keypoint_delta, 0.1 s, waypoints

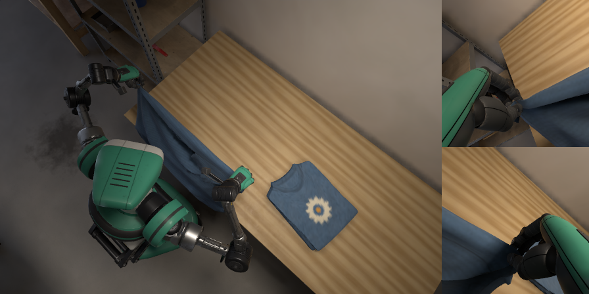R 70 1047 204, 0 100 0, 67 0 74, 0, tips 16 45 122, 20 59 126, 3 58 126, -12 51 121, -28 53 109. L -362 1007 604, 0 100 -1, -67 -1 -75, 0, tips 16 -49 121, 22 -61 126, 4 -56 124, -13 -53 121, -28 -55 109. Base. Camera 2077, 0 95 31, 100 0 0

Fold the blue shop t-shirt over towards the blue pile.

R500500501495499494501499500t505536477i500474488m501486493l500500500 L499499501500500498500501498t505470479i498526488m501511494r500500500l500500500 B537501500
